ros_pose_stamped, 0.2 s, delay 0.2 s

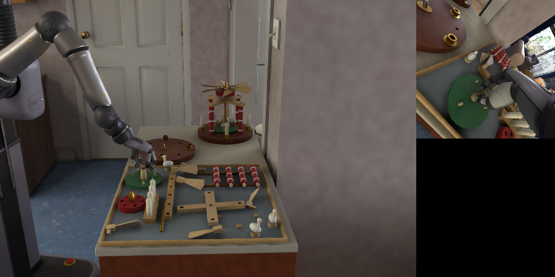R 536 -128 51, 0 0 -100, 95 30 0, 8, tips 13 28 104, 19 46 105, 5 52 105, -8 35 48. Base. Camera 953 -1265 598, -17 92 -35, 98 18 -1
pose: {position: {x: 0.5358, y: -0.1276, z: 0.0508}, orientation: {x: 0.592, y: 0.806, z: -0.002, w: 0.001}}
gripper: {position: 0.0079}
thumb: {thumb_x: 0.0129, thumb_y: 0.0284, thumb_z: 0.1038}
index: {index_x: 0.0192, index_y: 0.0458, index_z: 0.1047}
middle: {middle_x: 0.0048, middle_y: 0.0521, middle_z: 0.1052}
ring: {ring_x: -0.0084, ring_y: 0.0346, ring_z: 0.0481}
base: {forward: 0.0000, left: 0.0000, turn_left: 0.000}

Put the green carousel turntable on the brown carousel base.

pose: {position: {x: 0.5358, y: -0.1276, z: 0.1060}, orientation: {x: 0.592, y: 0.806, z: -0.001, w: 0.000}}
gripper: {position: 0.0000}
thumb: {thumb_x: 0.0129, thumb_y: 0.0434, thumb_z: 0.0986}
index: {index_x: 0.0182, index_y: 0.0410, index_z: 0.1029}
middle: {middle_x: 0.0042, middle_y: 0.0420, middle_z: 0.1009}
ring: {ring_x: -0.0084, ring_y: 0.0356, ring_z: 0.0472}
